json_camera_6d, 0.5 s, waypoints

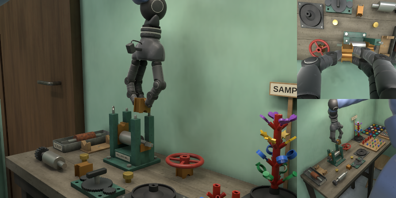R -13 0 946, -10 99 10, -68 -14 72, 21, tips 0 -21 176, 15 22 178, -15 22 177. Camera 1172, -1 -99 -15
{"arm": {"position": [-0.013, 0.000, 0.946], "rotation": [-0.729, -0.005, -0.684, -0.677, -0.141, 0.722], "gripper": 0.021, "thumb": [0.000, -0.021, 0.176], "index": [0.015, 0.022, 0.178], "middle": [-0.015, 0.022, 0.177]}}

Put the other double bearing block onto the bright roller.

{"arm": {"position": [-0.012, 0.007, 0.947], "rotation": [-0.730, 0.003, -0.684, -0.677, -0.138, 0.723], "gripper": 0.006, "thumb": [0.000, -0.001, 0.168], "index": [0.015, 0.006, 0.172], "middle": [-0.015, 0.006, 0.171]}}
